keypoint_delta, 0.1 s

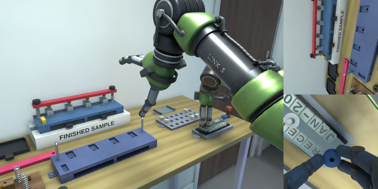R 258 414 824, 0 100 -1, -9 -1 -100, 16, tips 0 -17 145, 12 16 146, -12 15 146. L -15 181 571, -48 55 68, 31 83 -45, 126, tips 0 75 145, 12 -74 147, -12 -74 147. Base. Camera 471, 1 34 94, 100 -2 0

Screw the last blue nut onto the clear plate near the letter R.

R500501499510499481490500522t500510497i500493498m500492497 L500500500500500500499500500 B500500500
